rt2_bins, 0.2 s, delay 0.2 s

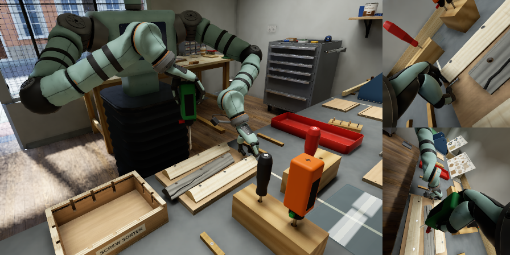R 417 -43 1045, -8 6 -100, 56 83 1, 37, tips 10 16 104, 17 64 105, 3 67 105. L 506 131 821, -1 0 -100, -100 -4 1, 6, tips 15 -26 91, 15 -53 91, 5 -37 62. Base. Camera 933 -387 1251, -75 51 -43, 58 81 -5

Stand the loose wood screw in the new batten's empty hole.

0 128 128 128 128 128 128 185 128 128 128 128 128 128 128 128 128 128 128 128 128 128 128 236 128 128 128 128 128 128 128 128 128 128 128 128
